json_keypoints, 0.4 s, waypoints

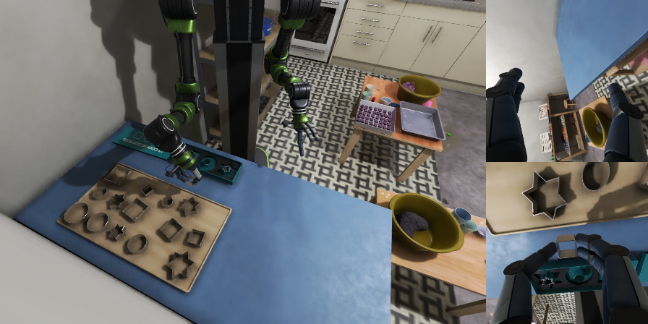R 546 -203 892, 1 0 -100, -47 -88 -1, 26, tips 0 -22 145, 12 21 147, -12 21 147. L 422 274 941, 94 14 -32, -31 -5 -95, 126, tips 0 75 145, 12 -74 147, -12 -74 147. Base. Camera 1058 -22 1612, -64 3 -77, 3 100 1
{"right": {"points": [544.8, -203.6, 1012.3, 556.7, -182.9, 892.5, 535.1, -223.4, 892.1], "thumb": [0.0, -22.2, 145.2], "index": [11.5, 20.5, 146.7], "middle": [-11.5, 21.2, 146.7]}, "left": {"points": [309.4, 257.0, 978.8, 399.0, 270.4, 871.5, 444.8, 277.2, 1010.1], "thumb": [0.0, 75.2, 145.4], "index": [11.5, -74.1, 146.5], "middle": [-11.5, -74.1, 146.5]}, "base": [0.0, 0.0, 0.000]}

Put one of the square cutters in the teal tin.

{"right": {"points": [375.2, -241.0, 1001.6, 382.2, -226.1, 881.7, 368.7, -254.2, 881.5], "thumb": [0.0, -16.2, 143.9], "index": [11.5, 14.6, 145.0], "middle": [-11.5, 16.0, 145.7]}, "left": {"points": [309.2, 257.0, 978.9, 398.8, 270.5, 871.6, 444.6, 277.2, 1010.1]}, "base": [0.0, 0.1, 0.000]}
